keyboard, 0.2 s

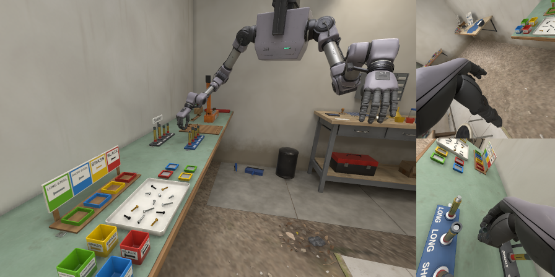R -161 356 1336, 0 100 1, -65 0 -76, 13, tips 15 32 125, 22 59 126, 5 60 125, -12 41 59, -27 39 54. L 497 111 614, 0 100 0, 53 0 85, 96, tips 15 12 123, 26 -105 124, 5 -106 125, -16 -106 122, -40 -102 103. Base. Camera 464, 1 31 95, 100 -2 0

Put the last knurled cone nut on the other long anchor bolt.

R> d5 r8 s10 k1 q14 x13 thumb 0 2 -1
